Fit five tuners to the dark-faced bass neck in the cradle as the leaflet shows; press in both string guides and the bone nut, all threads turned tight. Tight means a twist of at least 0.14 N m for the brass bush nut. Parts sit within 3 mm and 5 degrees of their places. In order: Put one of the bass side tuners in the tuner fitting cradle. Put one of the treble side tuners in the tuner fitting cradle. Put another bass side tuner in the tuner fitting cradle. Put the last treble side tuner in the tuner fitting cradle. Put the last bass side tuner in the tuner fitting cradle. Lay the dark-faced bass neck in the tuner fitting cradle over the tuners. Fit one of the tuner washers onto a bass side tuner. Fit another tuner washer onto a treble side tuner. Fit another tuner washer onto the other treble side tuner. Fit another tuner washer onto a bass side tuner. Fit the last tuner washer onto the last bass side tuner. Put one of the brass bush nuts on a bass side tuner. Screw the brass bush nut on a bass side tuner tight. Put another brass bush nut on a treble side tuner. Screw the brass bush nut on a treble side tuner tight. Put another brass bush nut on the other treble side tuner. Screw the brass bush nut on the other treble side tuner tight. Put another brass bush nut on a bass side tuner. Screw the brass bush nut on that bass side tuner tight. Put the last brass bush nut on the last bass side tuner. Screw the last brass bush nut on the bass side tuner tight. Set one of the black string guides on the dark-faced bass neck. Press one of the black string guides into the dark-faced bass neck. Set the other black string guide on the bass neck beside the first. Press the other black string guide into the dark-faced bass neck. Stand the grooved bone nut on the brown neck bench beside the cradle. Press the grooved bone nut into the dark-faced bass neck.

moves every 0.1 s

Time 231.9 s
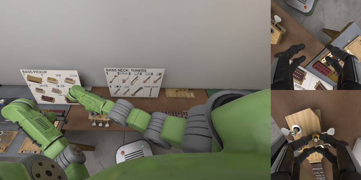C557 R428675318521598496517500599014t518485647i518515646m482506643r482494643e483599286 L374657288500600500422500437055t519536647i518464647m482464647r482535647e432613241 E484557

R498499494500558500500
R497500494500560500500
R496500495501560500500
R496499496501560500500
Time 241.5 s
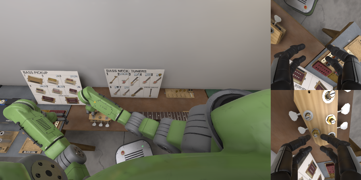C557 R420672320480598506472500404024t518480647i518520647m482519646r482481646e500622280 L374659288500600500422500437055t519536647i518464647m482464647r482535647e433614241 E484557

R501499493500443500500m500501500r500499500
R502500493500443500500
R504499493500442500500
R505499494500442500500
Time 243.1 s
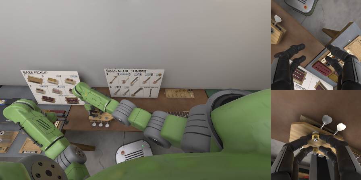C557 R426676315511598482587500549017t518483647i518516647m482515646r482485646e486605289 L374659288500600500422500437055t519536647i518464647m482464647r482535647e433614241 E484557

Rt500510496i500487494m500489495r500511495
R501500499t500513495i500483493m500485494r500514494
Rm500489495
R501499499500502501500i500483494
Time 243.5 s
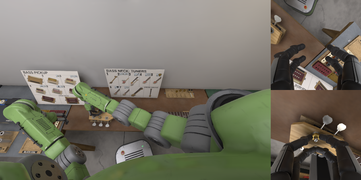C557 R426676315510598482587500548014t518485646i518515646m482506643r482493642e486605289 L374659288500600500422500437055t519536647i518464647m482464647r482535647e433614241 E484557

R499499499501519500500i500483493
R497499498501541500500t500508497i500487496m500499500r500501500
R495499498500554500500t500507498i500489497m500501501r500499501
R495499500500557501500t500508497i500487496m500499500r500501500
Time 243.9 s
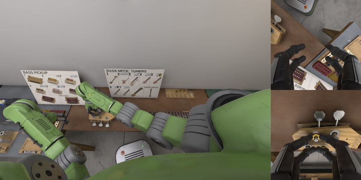C557 R424676314501598480600500501014t518485646i518516647m482507643r482493643e490610288 L374659288500600500422500437055t519536647i518464647m482464647r482535647e433614241 E484557

R495500501500558501500t500509497i500485495m500497499r500503499
R495500502500558500500t500510496i500483494m500495498r500505498
R495500503500558500500t500512495i500482493m500493497r500507497
R496500504500558501500i500483493m500494497r500506497
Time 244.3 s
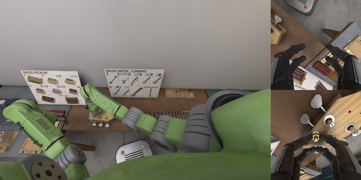C557 R421676316485598487567500426014t518485647i518515647m482506643r482493643e496618284 L374659288500600500422500437055t519536647i518464647m482464647r482535647e432614241 E484557

R497500505500558501500t500511496m500495498r500505498
R498500506500558500500i500484493
R500500506500558500500
R501500506500558500500i500485494m500496498r500504498
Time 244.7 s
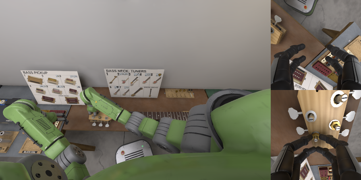C557 R419676319480598502488500401014t518485647i518515647m482506643r482493643e499623280 L374659288500600500422500437055t519536647i518464647m482464647r482535647e432614241 E484557

R503500506501558500500t500510496
R504500505501558500500m500497498
R505499504501558500500r500503499
R506500504500557500500
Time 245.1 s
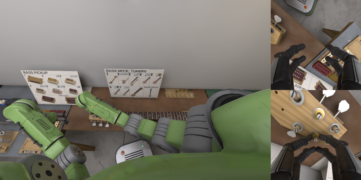C557 R422676322490598518412500452014t518485647i518515646m482506643r482493643e498623278 L374659288500600500422500437055t519536647i518464647m482464647r482535647e432614241 E484557

R506500503500558500500t501512495i499484494m500495498r500505498
R507499501500558500500
R507499499501558500500i499484493m500494497r500506497
R507499498501557500500t500511496i499486495m500495498r500505498
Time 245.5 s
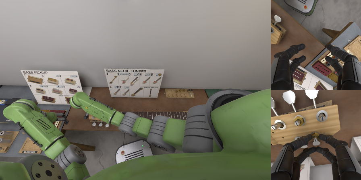C557 R424676322505598520403500524014t519485647i518514647m482506643r482494643e492620279 L374659288500600500422500437055t519536647i518464647m482464647r482535647e432614241 E484557

R505496498501539500500t500505498i500494498m500498499r500502499
R503492499t500499500i500501500m500501500r500499500
R499488501500486500500i500501500m500501500
R497488502500461500500t500499500i500502500m500502500r500498500
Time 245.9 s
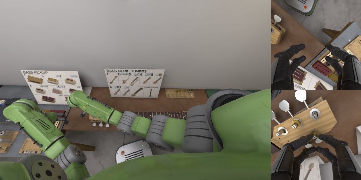C557 R425673322508598519408500540015t518484647i518515647m482507643r482492643e491618279 L374659288500600500422500437055t519536647i518464647m482464647r482535647e433614241 E484557

R497493501500448500500t500496500i500505500m500507501r500493501
R496497499500446500500m500509502r500491502
R495499498500445500500m500509503r500491503
R495500498500445500500m500506502r500494502
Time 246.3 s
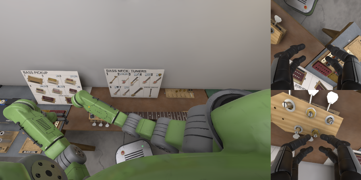C557 R422672322492598519408500462023t518480647i518519647m482516645r482484645e496621278 L374659288500600500422500437055t519536647i518464647m482464647r482535647e432614241 E484557

R496500497500445500500m500504502r500496502
R496499495500445500500
R497499494500445500500
R499499494500446500500m500501500
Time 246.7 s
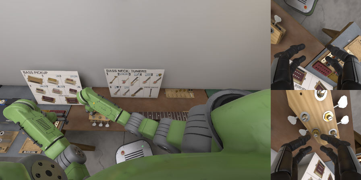C557 R420672320481598508463500407023t518480647i518519647m482519647r482481647e499622279 L374659288500600500422500437055t519536647i518464647m482464647r482535647e433614241 E484557

R501500493500446500500
R501500492500445500500
R502499493500445500500
R503499494500445501500
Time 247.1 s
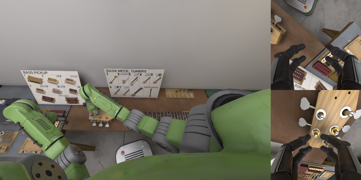C557 R420672317481598494532500405023t518480647i518519647m482520647r482481647e498620282 L374659288500600500422500437055t519536647i518464647m482464647r482535647e432614241 E484557

R505501494499445501500
R506505494500447500500
R504506497500464500500
R503508498500484500500t500502500i500498500m500498500r500502500
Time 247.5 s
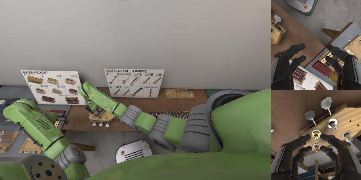C557 R422675315490598482587500450023t518480647i518519647m482520647r482481647e494615286 L374659288500600500422500437055t519536647i518464647m482464647r482535647e433614241 E484557

R502507499t500506500i500495500m500495500r500506500
Rm500495500
R501500499t500505500i500498500m500495500
Rt500503498i500494498m500495498r500505498
